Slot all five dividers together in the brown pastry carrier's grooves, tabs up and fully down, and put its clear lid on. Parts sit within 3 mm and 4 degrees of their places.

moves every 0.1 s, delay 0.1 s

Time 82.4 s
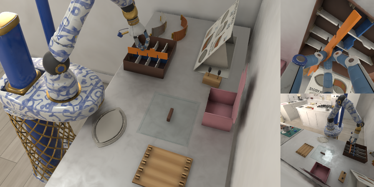C545 R504734570531595489532500595000t500491646i505505646m495505645e452627519

R500504500
R500505500
R500505500
R498504501
R496503501
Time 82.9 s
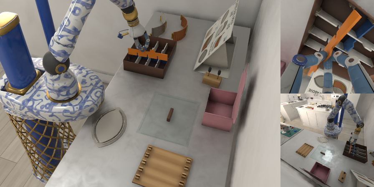C545 R504736570531595489532501595000t500491646i505505646m495505645e453628520

R497504500
R499505500
R500506500
R501505500500500501500
R501504500501500502500
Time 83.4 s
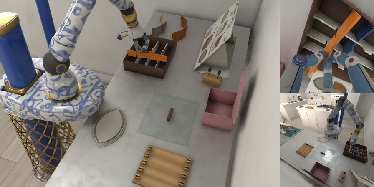C545 R503739570531595489532501595000t500491646i505505646m495505645e453628522

R502505499501500502500
R502505499501500503500
R502505499
R501505499
R499505500
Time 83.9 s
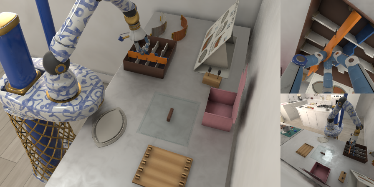C545 R504742570527596490532501595000t500491646i505505646m495505645e456630521

R499506500
R500506500
R500505499
R500505499
R500505500
